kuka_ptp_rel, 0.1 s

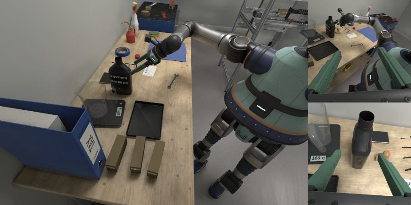R joints 74 89 -67 122 -136 85 76, 447 -511 187, 54 -54 -64, -69 -72 3, 80. L joints 78 41 -16 107 -48 87 11, 301 106 463, -13 -94 -32, -93 1 36, 80. Torso joints 376. Camera 780 71 626, -44 -54 -72, -81 59 6

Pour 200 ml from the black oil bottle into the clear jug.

R: PTP_REL {A1 -0.82, A2 -0.03, A3 -0.61, A4 -1.36, A5 -0.74, A6 -1.80, A7 -0.04}
